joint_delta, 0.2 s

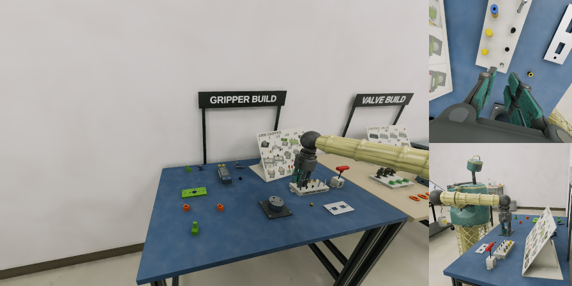R joints 125 62 54 97 -75 -84 -71, 735 -466 85, -1 0 -100, -98 -18 1, 26. Torso joints 524. Base. Camera 143 -4 559, 92 -3 -39, -3 -100 0

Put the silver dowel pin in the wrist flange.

R491498494496497512496500 B500500500
